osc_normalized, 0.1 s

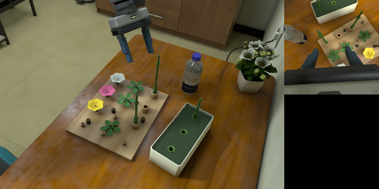R 457 532 170, 50 -15 -85, -28 -96 0, 68. Camera 803 25 631, -38 58 -72, 81 58 4

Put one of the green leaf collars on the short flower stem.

[-0.033, 0.003, -0.133, -0.001, -0.001, -0.017, -0.24]
